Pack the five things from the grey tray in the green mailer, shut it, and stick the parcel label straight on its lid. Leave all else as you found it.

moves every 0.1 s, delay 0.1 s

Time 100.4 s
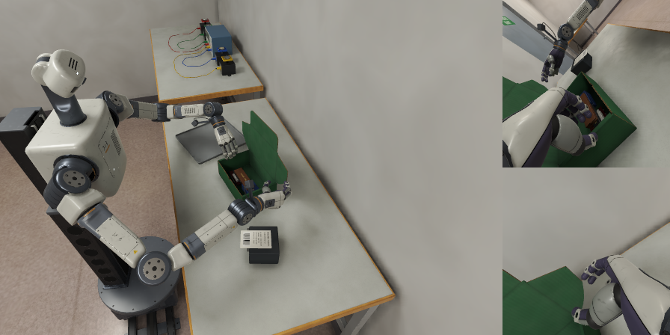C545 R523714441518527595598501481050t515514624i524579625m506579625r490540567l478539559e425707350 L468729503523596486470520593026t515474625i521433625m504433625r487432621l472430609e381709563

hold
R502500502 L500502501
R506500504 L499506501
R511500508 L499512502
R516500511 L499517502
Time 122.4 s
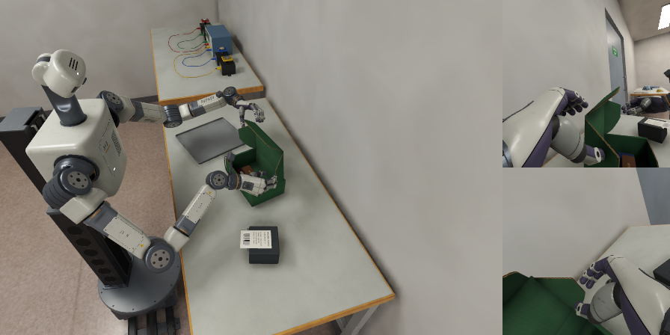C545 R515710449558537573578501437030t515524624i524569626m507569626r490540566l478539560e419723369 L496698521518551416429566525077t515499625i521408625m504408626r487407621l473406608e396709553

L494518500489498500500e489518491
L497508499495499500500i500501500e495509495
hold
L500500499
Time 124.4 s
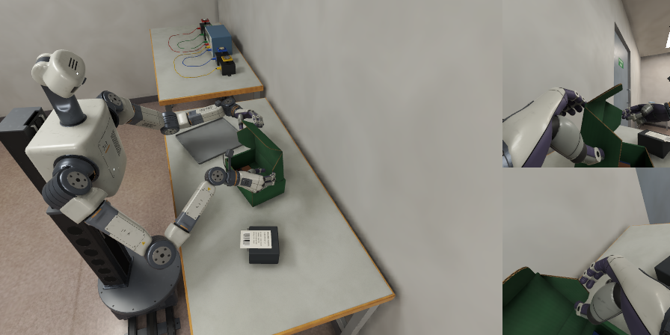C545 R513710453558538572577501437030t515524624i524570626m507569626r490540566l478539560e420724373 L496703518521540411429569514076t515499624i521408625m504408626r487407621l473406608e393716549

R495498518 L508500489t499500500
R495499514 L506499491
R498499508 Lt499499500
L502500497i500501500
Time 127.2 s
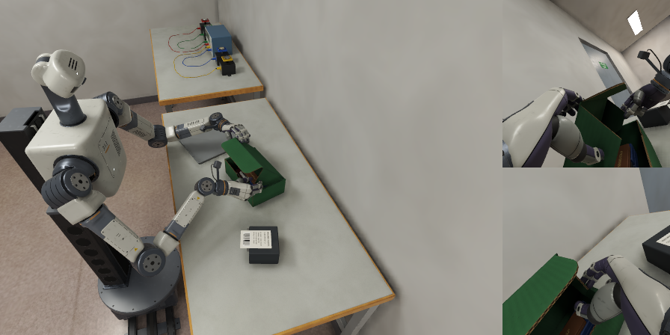C545 R501726456555538574580499441030t515524624i524569625m507569626r490540566l478539560e409731370 L483716505546548425464587533076t514499625i521407625m504408626r487411621l473409609e377731541

R500502500 Lt501494500i500505500
R500501500 Lt501497500i501506500
Lt500498500
Lt500496500m500502500r500502500l500502500
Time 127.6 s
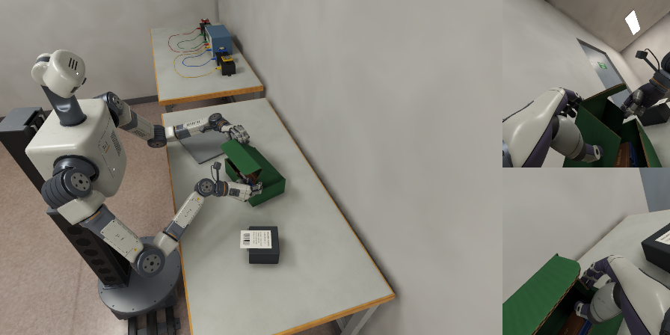C545 R501727456555538574580499441030t515524624i524569625m507569626r490540566l478539560e409731369 L483716504547548426465587534071t515495625i521408625m504410626r487413621l473411609e376731541

R500500500 Lt500499500
R498499496 Lt499500500i500503501m500501500
R494498491 Lt499501500
R485496485e492499480 Li500502500m500499500
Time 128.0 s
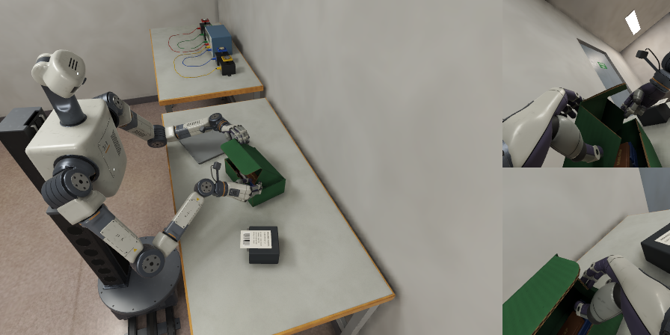C545 R500727455555538574580499441030t515524624i524569625m507569626r490540566l478539560e408731369 L483716504547548426465587534071t515495625i521408626m504411626r487415621l473413609e376731541

R476493482501499501500t500506500m500493500 Lt500501500
R464487486502499502500t500505500i500498500m500498499
R455481495503499503500t501508498i500495499m499496498r500500498l501500499e484505487
R450472507503497501500t501508498i499494499m499496498r500500497l501500498e488505495 Lt500501500
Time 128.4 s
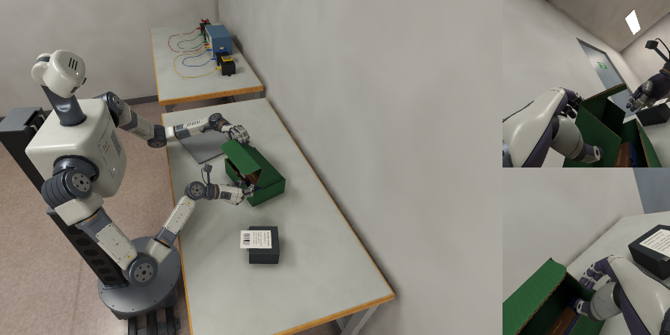C545 R490723449554538575581502441023t515529624i524568625m507566625r490540566l478539560e404732362 L483716504546548426465587534072t514497625i521408625m504410626r487415621l473413609e376731541

R451466516502494499500t500502500i500496500m500496500r499500500l501500500e496503502
R461461525501492499500i500497500m500498501r500500501l500500501e507500513
R472458533502491500500t499499501i501497500m500498501e520497525
R488459541502493506500t500502501i500497501m500496501e533492543
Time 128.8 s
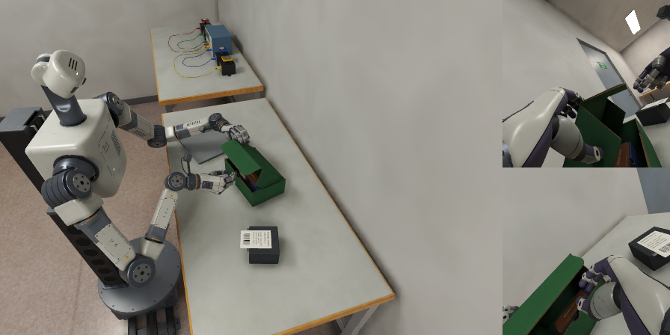C545 R473710455548536580585503447015t515532624i523562625m506562625r490540566l479539559e402733362 L483716504547548426465587534073t514498625i521408625m504410626r487415621l473413609e376731541

R499463545502495512500t500503500i500497500e541487555
R508474543501498517500t500503499i500499499m500498499e545476553
R512488536499500517500t501516494i499492497m500492496r500500498l500500498e539474543
R512502524498502513500t500501501i500499501m500499500r499500500l500499500e523482528
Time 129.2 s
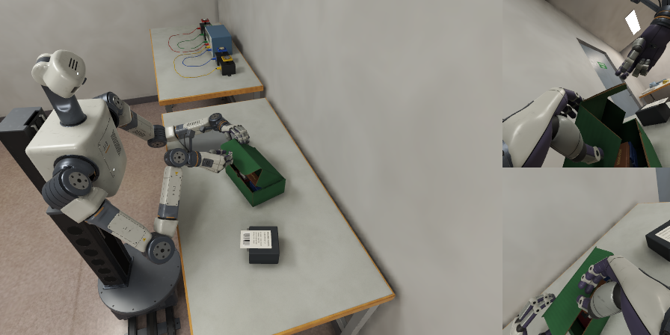C545 R472698472538541583586518452007t515536623i524558624m506558625r490540566l479539559e415728379 L483716504546548426465587534073t514498625i521408625m504410626r487415621l473413609e376731541

R509511515499501508500t500505499i499499500m500497499r500500499l500500499e507494516
R506516507t501512495i499494498m499494497r500501498l500501498e498502504
R505516503500500501500t500496501i500501500m500502501r500500501l500500501e495504499
R503511501 L501499501
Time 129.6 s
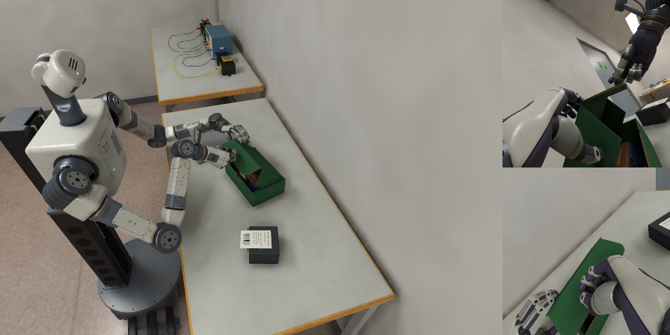C545 R475702477535546582583525451000t516545621i523554624m506552623r490541564l478540557e421724387 L483717504546548426465587534074t514498625i521408625m504410626r487415621l473413609e376731541

L502497503
Ri501501501m501504502 L504493508i500501500
L506488512t500499500
Rm500503501 L509485515500498504500t500500499i500498500m500497500r500492500l500493498
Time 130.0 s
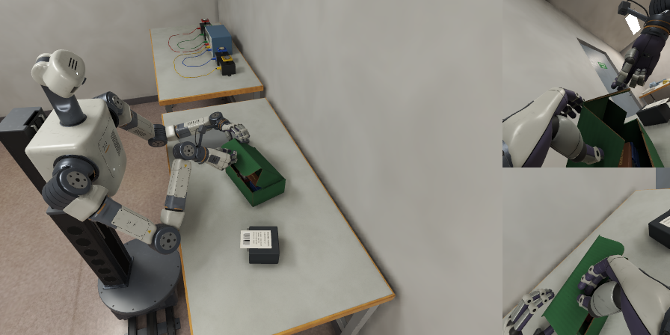C545 R476704477535546582583525450005t515537624i524558625m506556625r490540566l478539560e420725386 L483715506546548426465587534073t515498625i521410625m504410626r487415621l473413609e376730542

L511486516500496509500
L513490514500493516500t500501500
Rm500502501 L514494511499491521500t500506500i500495500m500495500r500494500l500495498
L516496508499490525500t500512500i500488500m500488500r500491500l500490496
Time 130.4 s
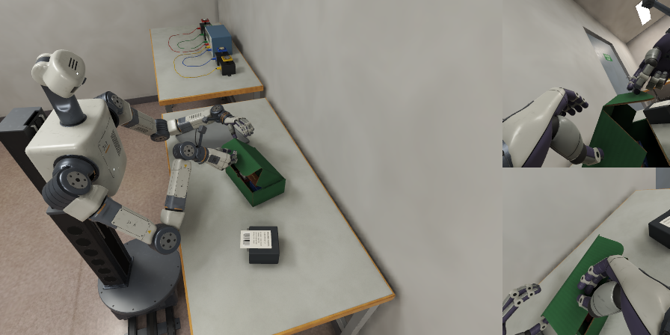C545 R476704477535546582583525450006t515537624i524557625m506558625r490540566l478539560e420725386 L487711512543554428451581532076t515499624i521408625m504407626r487407621l472406607e379726547

L519496508498490528500r500492500
R501501500 L522496509498490528500r500493500
L525497511498490528500
L527498511498489528500
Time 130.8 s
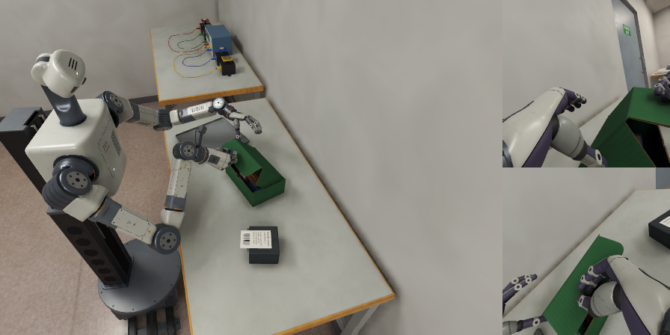C545 R476704477535546582583525450006t515537624i524557625m506558625r490540566l478539560e420725386 L494710515531566432422559522096t515510624i521396625m504396626r487397622l473399604e382716556

L529498511497489529500
L528501510497489529500e532468502
L527503508496490528500e533471497
Rm500501500 L523508504496490528500
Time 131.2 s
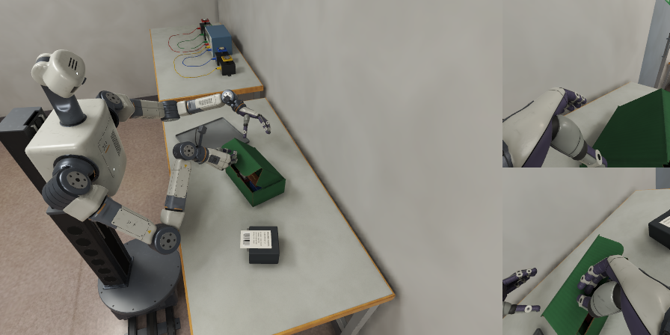C545 R476704477535546582583525450006t515537624i524557625m506558625r490540566l478539560e420725386 L504710519514572432404527509096t515510624i521396625m504396626r487396622l473399604e393705559

L520510499496490527500
L515512494496491528500
L512512490496491528500
L508512487497491529500
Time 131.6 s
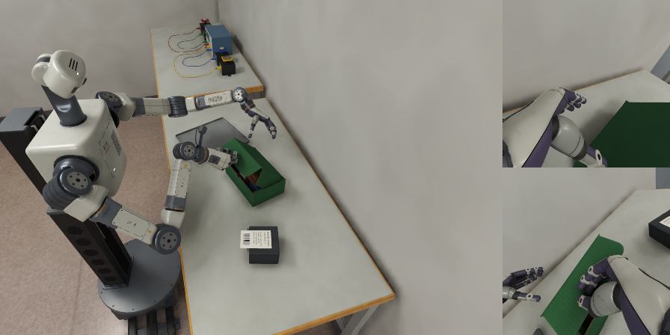C545 R476704477535546582583525450006t515537624i524557625m506558625r490540566l478539560e420725386 L510714519497569428400491496096t515510624i521396625m504396626r487396622l473399604e405696555

Rm500500501 L506511484498491528500
L504510482499491528500
L503510481499491527500
L501510482499491526500
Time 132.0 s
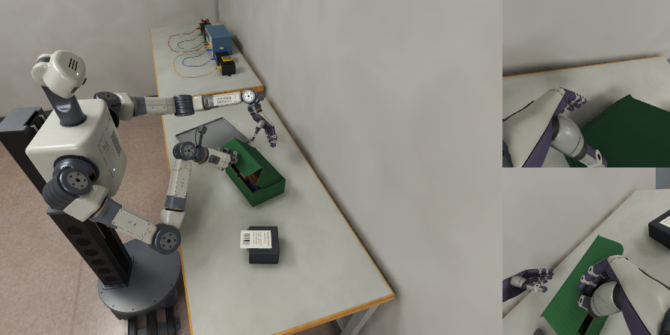C545 R476704477535546582583525450006t515537624i524557625m506558626r490540566l478539560e420725386 L512717512481563424412455485096t515510624i521396625m504396626r487396622l473399604e416689547

L500509482498491524500
L499507486498492519500
L499505491499495512500
Rm500500499 L499503496499498506500
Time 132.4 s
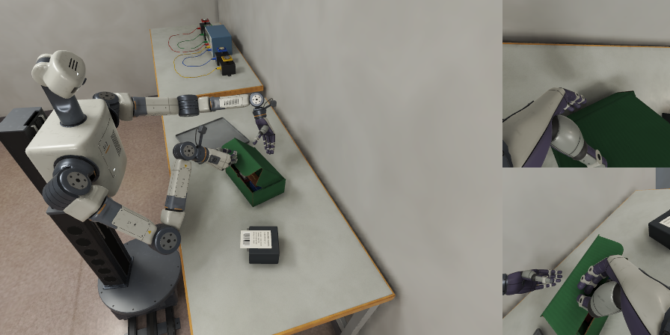C545 R476704477535546582583525450006t515537624i524557625m506557626r490540566l478539560e420725386 L511720506473554420430432478096t515510624i521396625m504396626r487396622l473399604e424684537

hold
hold
hold
R500502500 L499502499
R500504500 L497504498
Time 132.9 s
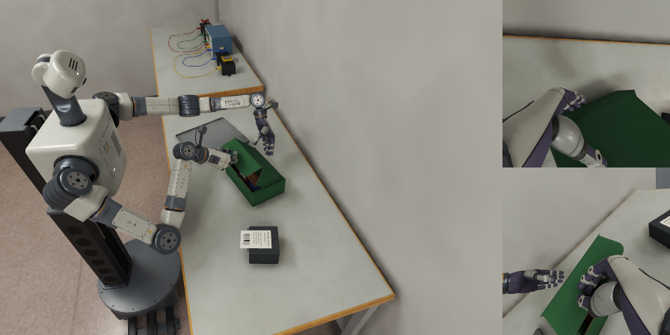C545 R476704477535546582583525450006t515537624i524557625m506557625r490540566l478539560e420725386 L511721505471552420433429478096t515510624i521396625m504396626r487396622l473399604e425683535

R500508500 L495507498
R499510499m500501501 L494509497
R499512499 L493510496
R500512500 L493510496
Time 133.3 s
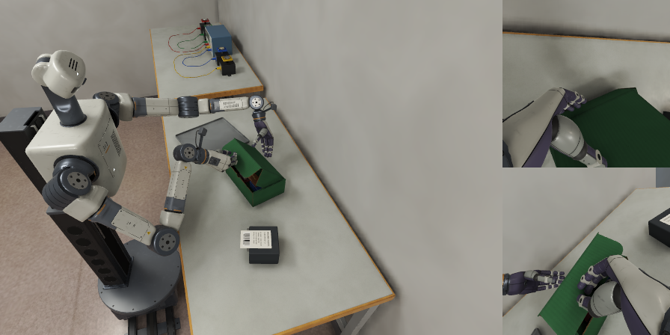C545 R476707477535546582583525450006t515537624i524557625m506557625r490540566l478539560e419726386 L509723504471552420433429478096t515510624i521396625m504396626r487396622l473399604e424686537

R502514501501500499500 L494507497500501498500
R503515501502500498500e493504493 L495505499501502497500
R504517502502500497500e492505492 L497503500501502495500
R504517503502500496500e491506493 L497502501500502495500
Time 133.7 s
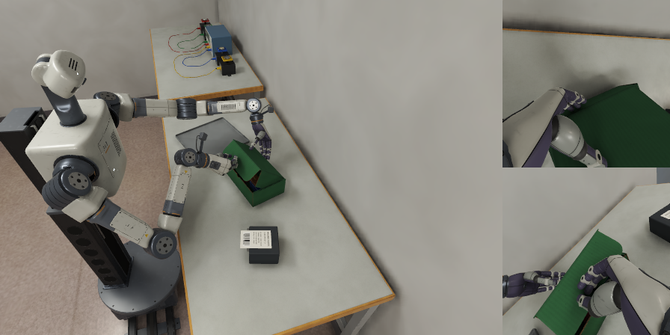C545 R476712477536544582584524451005t515537624i524557625m506557625r490540566l478539560e416728384 L507726503472554420431431478096t515510624i521396625m504396626r487396622l473399604e421690539

R505517504503501496500e491507496 L498502500500503495500
R507516504503501496500 L498501501500503495500
R508515504503501496500 L498502501500503494500
R507515504503500496500 L498502501500503494500
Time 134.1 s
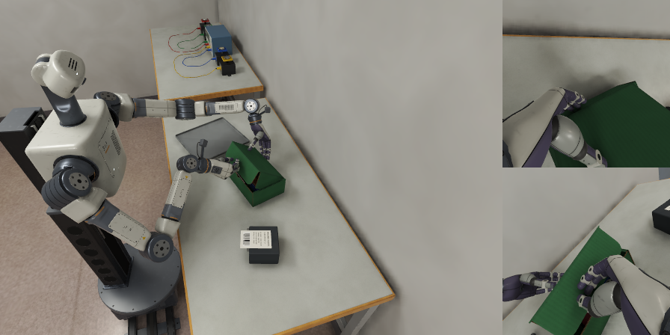C545 R478717479539539583584522451005t515537624i524557625m506556625r490540566l478539560e413730382 L506726503473556422425436481096t515510624i521396625m504396626r487396622l473399604e418692542

R506514504503500496500m500503501 L497502501500503494500
R506513504502500496500m500503501 L498503501500503495500
R506510504502500496500m500503501 L498502501499503496500e493502506
R504508504i500503501 L499502501499502497500
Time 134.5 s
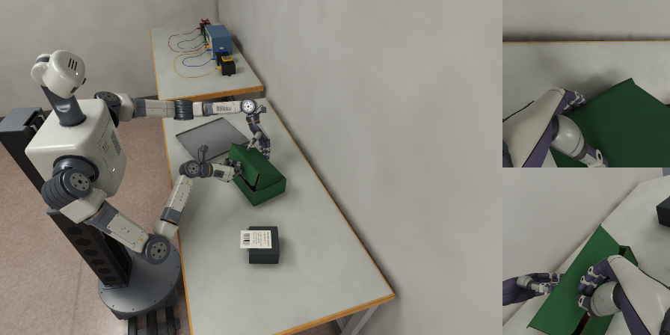C545 R480722480541535585585519451004t515536624i524555625m506557625r490540566l478539560e410732381 L505727504474558423420442484096t516510624i521396625m504395625r487395622l473399604e416694544

R503505503501500499500i500504501
Ri500505501 Lm500501500
Ri500506502 Lr501500500
Ri501506502 Lt498500500
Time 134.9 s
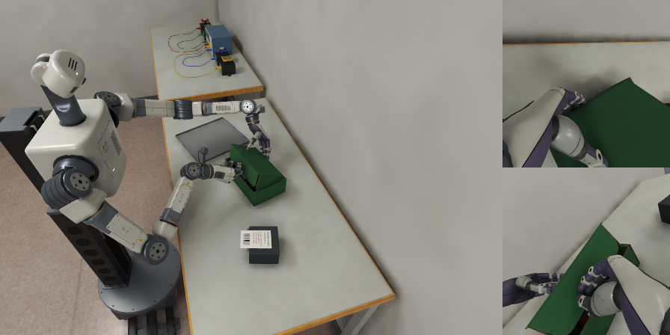C545 R481723480541533585586518452005t515536624i523554624m506558625r490540566l478539560e409733381 L505727504474558423418444485096t516510624i521396625m504395625r487395621l473399604e415694545

Ri501507502m500501501
Ri501507502 Lm500502500
R502502501500500499500i502508503m500500501 L500501500500501499500
R501503500501500499500 L499502500500501498500
R500506499502500498500m500499499 L498502501500502496500t497500499
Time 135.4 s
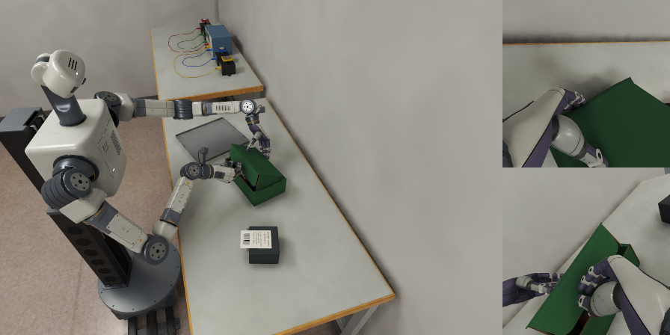C545 R481723480541532585586517452006t515536624i523555625m506559626r490540566l478539560e409733381 L505727504474558423418444485096t516510624i521396625m504395625r488395621l473398604e415694545

R499507499502501497500i501509502 L498503501499502495500r499500500
R499508498502501496500m500499499 L498503502499503494500
R498506498503501495500 L498504502499503494500t496500500
R497505497503501496500 L497504502499503492500m500503501
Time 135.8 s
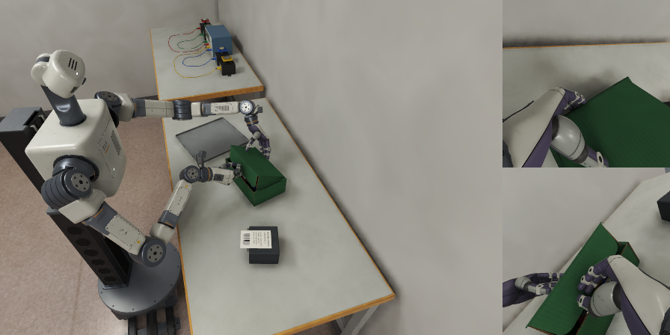C545 R480725480543529586586515452006t515536624i523556625m506558625r490540566l478539560e406735380 L504728504476559423415449487096t517511623i521396625m504395625r487395621l473398604e413696546

R495502496503500496500i502508502e492504493 L496505500499501491500t495499500
R491497494e494502491 L495506500500498489500
R486493491501500498500i502507502e493502489 L494508498501496487500t492498499
R481489488e491502488 L494508498501495485500
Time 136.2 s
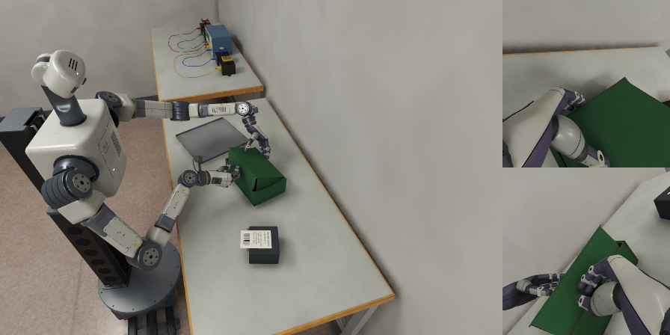C545 R477727478544524587587513452008t515536624i524561626m506558625r490540566l478539560e402737377 L504729505481561423410458489096t518511623i521396625m504396625r487395621l473398604e409699549

R476486485i499496499e489503486 L494507498501495485500t493496500m500501500
R476484485i499493498e490502487 L495507498500495486500t494495500
R480486488e492501490 L496507498499495487500t494494501
R487491492i499497499e496500493 L497507498499495488500t495495501
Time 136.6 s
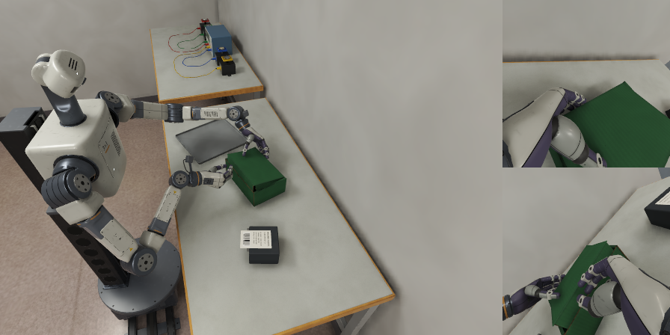C545 R469722473545523586587512452008t515536624i524561626m506558625r490540566l478539560e398738372 L502731504497564423405474482096t513510622i521396625m504396625r487395621l473398604e400705554

R494496497 L497507498499495488500t497495501m500501500
L498506498499496489500t500496501
R500500500 L498506499498496491500
L499504499499497494500t501498500i499501500
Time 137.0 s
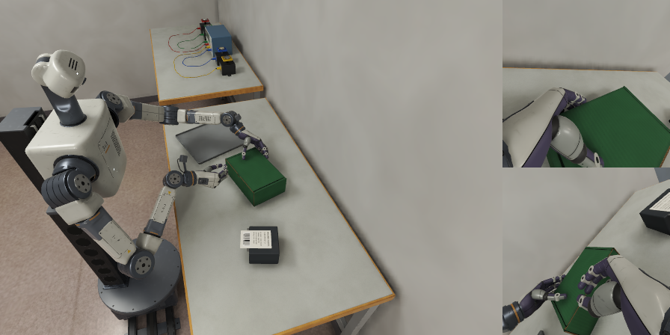C545 R466719471544523587587512452006t515536624i524558625m506558625r490540566l478539560e397738370 L502733503511562422403488477096t511508623i521395624m504396625r487395621l473398604e393710556

Lt501498500m500499500l499498499
L501501499t501498500m500499500
L503496501
L507485505t500498501l499500500
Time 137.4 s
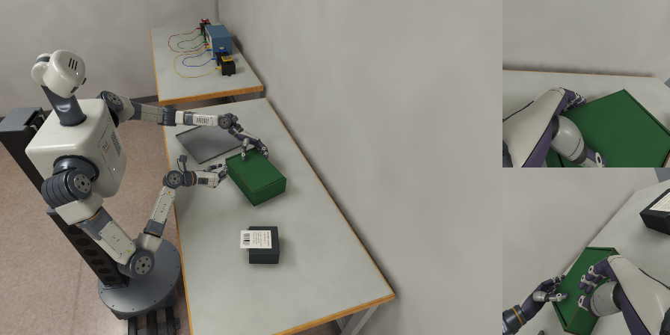C545 R466719471544523587587512452006t515536624i523558625m506558625r490540566l478539560e397738370 L502733503516561422403493475096t514507623i521396624m504396625r487395621l472396603e391711556

L510471510t501502501
L510464513t501504500
L507467512
L504478509
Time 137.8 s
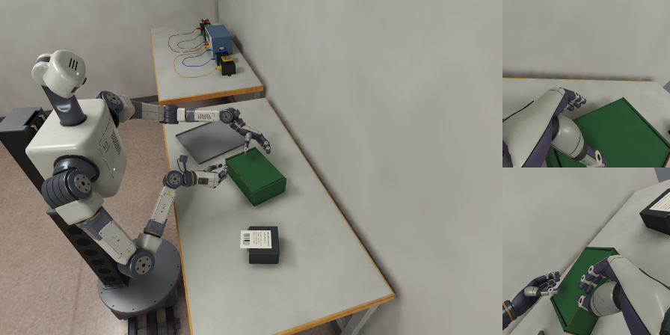C545 R466719471544523587587512452006t515536624i523558625m506558625r490540566l478539560e397738370 L505725506516561422404493475096t515509624i520396624m504396625r487395621l472396603e393708557

L502489505t500501500
hold
hold
hold
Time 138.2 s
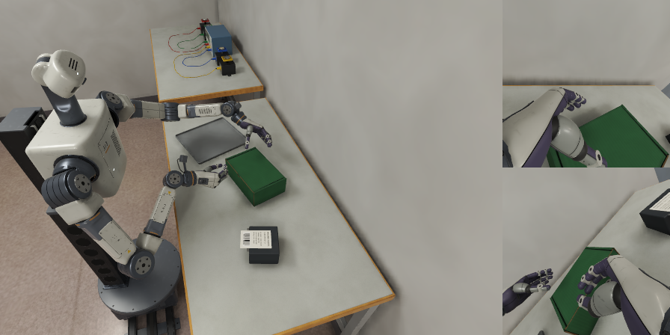C545 R466719471544523587587512452006t515536624i523558625m506558625r490540566l478539560e397738370 L506719508516561422404493475096t515511623i520396624m504396625r487395621l472396603e395705558

R501502495499500499500 L505499497501499502500
R502504490497500497500t500493500i500506500m500507500 L510499493502497505500t500495501i500506501m500506500r500506500l500503502
R504509479493499492500t500491500i500509500m500509500 L520497487506493511500t500489501i501515501m500512500r500512500l501508504
R505512470489499487500e495491464 L528497482509488515500t500487501m500512500r500512500
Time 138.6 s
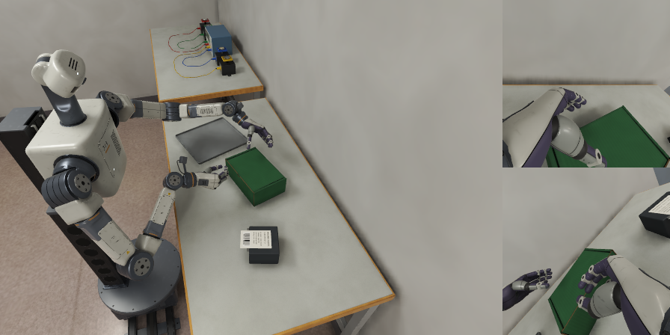C545 R466720469545524586587509452013t515533624i523561625m506561625r490540566l478539560e397738369 L508719507515562423405490472092t515507624i520401625m504399625r487399621l472398604e397705557

R506515461484499484500 L533495478512484517500t500489500i500511500m500512500r500512500l501508504
R506515457482500483500i500501500 L534496477513483516500t500491500i500511500m500512500r500512500l500508503
R506515454480502483500e488486459 L532496477514482515500t500491500i500511500m500512500r500512500l500510502
R506515453479505484500e488485462 L529497479514483513500t500490500i500511500m500512500r500512500l500513501
